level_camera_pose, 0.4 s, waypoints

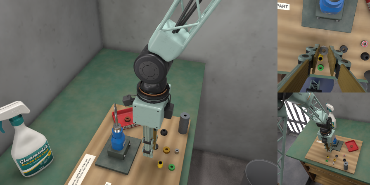R 35 625 486, -1 100 0, 32 0 95, 24. Camera 727, 0 62 78, 100 0 0
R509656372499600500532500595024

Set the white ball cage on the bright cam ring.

R500616374500600500532500595018
